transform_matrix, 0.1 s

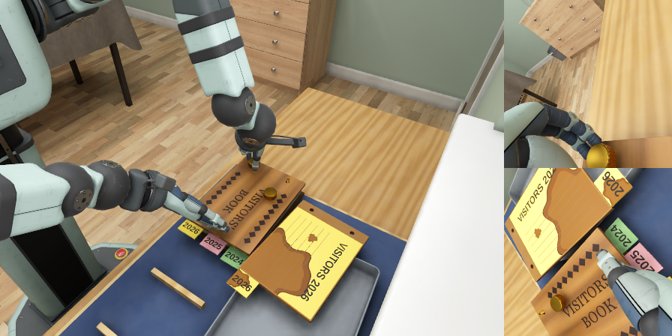R 432 180 146, 21 98 -3, 32 -10 -94, 25, tips 46 87 62, 22 121 81, 4 129 86, -15 119 86. L 401 339 69, 0 0 -100, 66 -75 0, 21, tips 13 -24 104, 20 -59 105, 5 -57 105, -9 -34 52. Base. Camera 717 -154 595, -40 61 -68, 84 55 1
right matrix: 0.923 0.325 0.208 0.432 -0.186 -0.100 0.978 0.180 0.338 -0.941 -0.032 0.146; gripper: 0.025; thumb: 0.046 0.087 0.062; index: 0.022 0.121 0.081; middle: 0.004 0.129 0.086; ring: -0.015 0.119 0.086
left matrix: 0.748 0.664 -0.005 0.401 0.664 -0.748 0.000 0.339 -0.004 -0.003 -1.000 0.069; gripper: 0.021; thumb: 0.013 -0.024 0.104; index: 0.020 -0.059 0.105; middle: 0.005 -0.057 0.105; ring: -0.009 -0.034 0.052
base: 0.000 0.000 0.000

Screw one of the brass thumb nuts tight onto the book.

right matrix: 0.925 0.318 0.207 0.431 -0.183 -0.103 0.978 0.179 0.332 -0.943 -0.037 0.141; gripper: 0.029; thumb: 0.047 0.087 0.062; index: 0.022 0.122 0.080; middle: 0.000 0.135 0.077; ring: -0.015 0.121 0.082
left matrix: 0.974 0.228 -0.005 0.399 0.228 -0.974 -0.003 0.340 -0.006 0.002 -1.000 0.069; gripper: 0.006; thumb: 0.013 -0.030 0.103; index: 0.019 -0.056 0.104; middle: 0.005 -0.053 0.104; ring: -0.009 -0.034 0.051
